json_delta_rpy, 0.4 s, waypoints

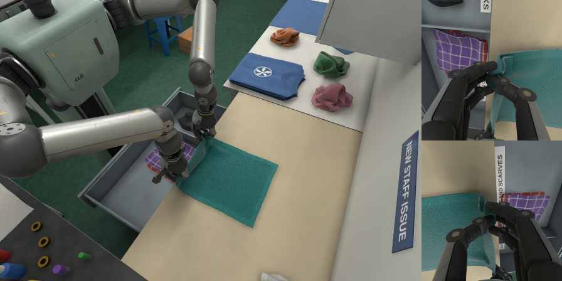R 509 -99 855, -9 3 -100, -100 0 9, 1, tips 0 -6 143, 23 0 143, 0 13 147, -23 0 143. L 504 103 855, -10 -1 -99, 99 0 -10, 0, tips 0 4 142, 23 -1 143, 0 -14 148, -23 0 143. Base. Camera 832 -357 1592, -32 49 -81, 87 49 -4

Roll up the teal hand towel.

{"right": {"position": {"x": -7.7, "y": -0.3, "z": -3.8}, "rotation": {"roll": 0.0, "pitch": 1.7, "yaw": 0.0}, "grip": 0.00, "thumb": {"thumb_x": 0.0, "thumb_y": 16.5, "thumb_z": -9.8}, "index": {"index_x": 0.0, "index_y": -2.7, "index_z": -1.2}, "middle": {"middle_x": 0.0, "middle_y": -17.8, "middle_z": -7.1}, "ring": {"ring_x": 0.0, "ring_y": -5.0, "ring_z": -2.0}}, "left": {"position": {"x": -7.3, "y": 0.2, "z": -3.7}, "rotation": {"roll": 0.0, "pitch": 2.1, "yaw": 0.1}, "thumb": {"thumb_x": 0.0, "thumb_y": -15.4, "thumb_z": -9.0}, "index": {"index_x": 0.0, "index_y": 3.3, "index_z": -1.7}, "middle": {"middle_x": 0.0, "middle_y": 17.8, "middle_z": -7.6}, "ring": {"ring_x": 0.0, "ring_y": 4.4, "ring_z": -2.4}}}
